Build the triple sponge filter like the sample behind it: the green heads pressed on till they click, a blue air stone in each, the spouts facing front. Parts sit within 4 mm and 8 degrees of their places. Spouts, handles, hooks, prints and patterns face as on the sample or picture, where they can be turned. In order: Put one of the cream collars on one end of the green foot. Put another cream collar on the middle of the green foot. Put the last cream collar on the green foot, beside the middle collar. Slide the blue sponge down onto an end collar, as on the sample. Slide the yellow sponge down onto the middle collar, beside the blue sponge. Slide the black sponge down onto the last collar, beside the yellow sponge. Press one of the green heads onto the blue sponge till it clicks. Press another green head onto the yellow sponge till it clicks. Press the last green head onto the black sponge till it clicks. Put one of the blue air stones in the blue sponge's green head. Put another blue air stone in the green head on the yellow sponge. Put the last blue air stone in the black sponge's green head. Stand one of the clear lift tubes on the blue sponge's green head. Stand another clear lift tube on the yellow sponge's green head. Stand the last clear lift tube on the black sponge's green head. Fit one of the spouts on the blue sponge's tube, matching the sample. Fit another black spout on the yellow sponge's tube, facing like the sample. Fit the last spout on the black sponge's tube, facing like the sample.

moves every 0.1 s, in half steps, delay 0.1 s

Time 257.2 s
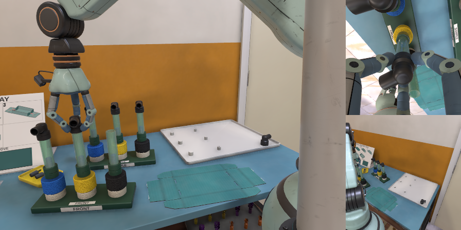C517 R433548379497600501568501573027t500478646i519510646m482510646e512450360

R500504500500518500500
R500504500500522500500
R500504500500524500500
R500506500500524500500
R499508498500522500500
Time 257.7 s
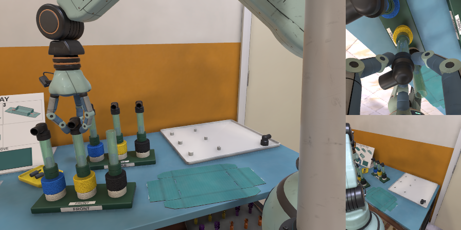C517 R433549379497600502581501558027t500478646i519510646m482510646e512450360

R500506500500514500500
R500504500
hold
hold
R500508500500498500500t500522489i476485485m524485485
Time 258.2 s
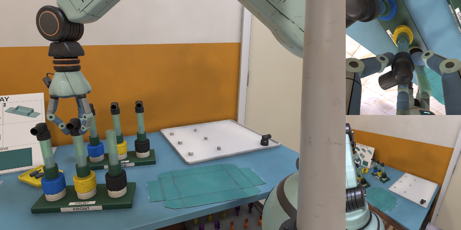C517 R433550379498600502585501553027t500478646i519510646m482510646e511450360

R499514503500496500500t500532480i464478471m536479471
R499518503t500534478i462477467m538478467
R498520501m538478468
R500522500
R500522500m536477469
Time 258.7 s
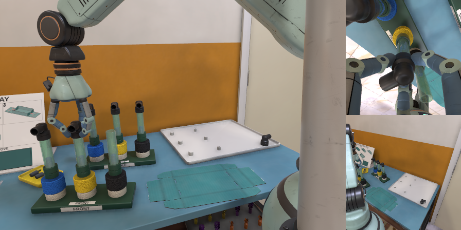C517 R433553379497600502584501554025t500479645i519510645m483510645e510451360

hold
Rt500532480i461478466m538477467
R498508501
R500500500
hold
hold
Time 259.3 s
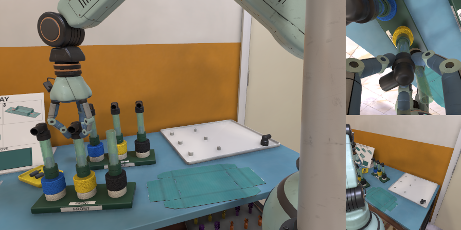C517 R433553379498600502584501554025t500479645i519511645m483511645e510451360

R499498503
R499496503
hold
hold
R500498500t500517492i477487487m522487487
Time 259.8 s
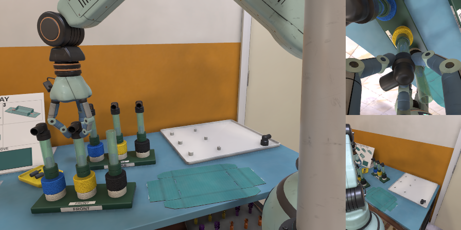C517 R433552379498600502584501555025t500479645i518511646m483511645e510451361

R500500500t500499500i499500500m501500500
Rt500498500i502501500m499501500
Rt500496500i503502500m497502500
Rt500495500i505503500m494503500
Rt500493501i505503500m493503500
Rt500496501m494502501
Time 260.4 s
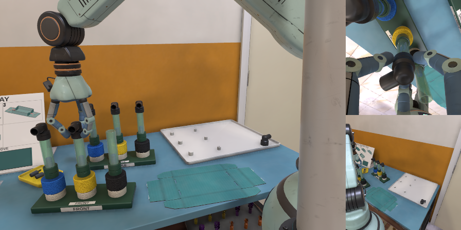C517 R433552379498600502584501555036t500473645i523513646m478513646e510451361

Rm497501501
hold
hold
R500486500
R500470500
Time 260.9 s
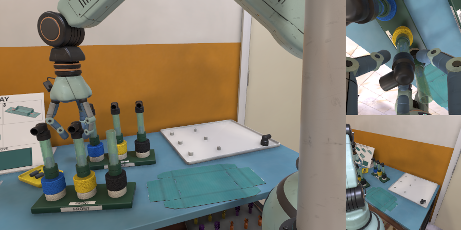C517 R433551379498600502584501555044t500471646i526515646m474515647e511451360

R499454498
R502446499
R513452506500494500500
R529464515500486500500
R554472528499478498500
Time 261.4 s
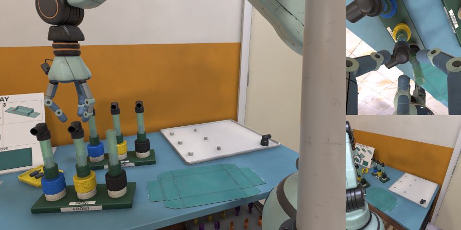C517 R435539381497600502581501559044t500471646i526515646m474515647e517446360

R575478538499472498500
R590482545500468500500
R593488548500466500500
R595494547499466498500
R596498549501466497500
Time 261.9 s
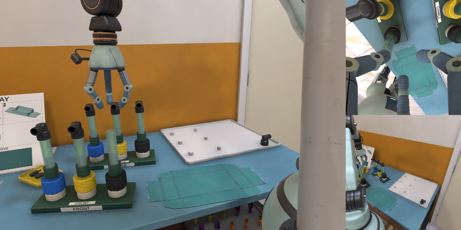C517 R458535393497600500560502580044t500471646i526515646m474515647e533435362

R596500549501464497500
R595500547499464498500
R593502548499466498500
R596504549501466497500
R596506549501466497500
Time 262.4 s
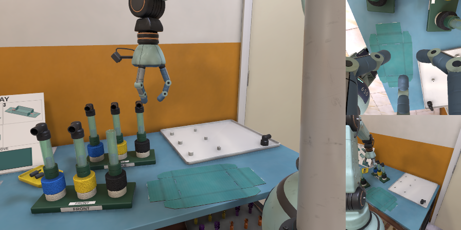C517 R484536407497600499531502595044t500471646i526515646m474515647e548430362

R593508548501466497500
R593510548501464497500
R595510547501464497500
R596510549501466497500
R594514550501466497500
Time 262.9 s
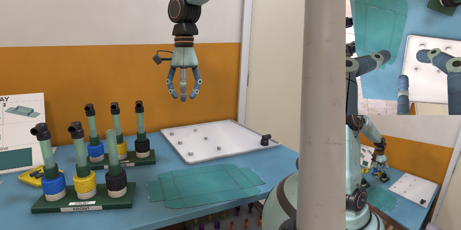C517 R510538420498600499500501600044t500471646i526515646m474515647e556428363

R593516548501466497500
R593518548501464497500
R593520548501464497500
R593520548501466497500
R596522549501466497500
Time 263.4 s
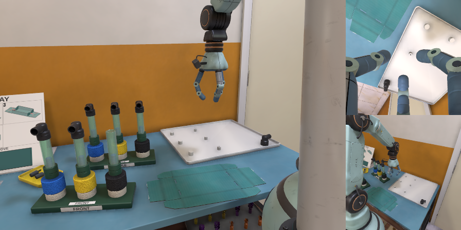C517 R535543433498600498468501595044t500471646i526515646m474515647e561429368

R594526550501464497500
R591528549501464497500
R590530547501466497500
R589534547501466497500
R589538547502466499500
